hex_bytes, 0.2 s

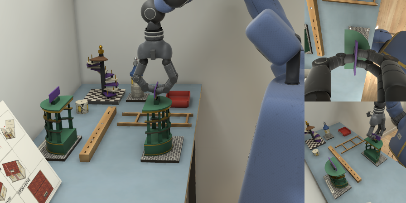R -9 535 1569, 0 100 0, 99 0 -12, 0, tips 0 -11 158, 15 11 160, -15 11 159. Base. Camera 1543, -1 34 94, 100 4 0

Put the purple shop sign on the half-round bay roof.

7F08067D97FF7FB81DFFF800800800800800800800800800800800800
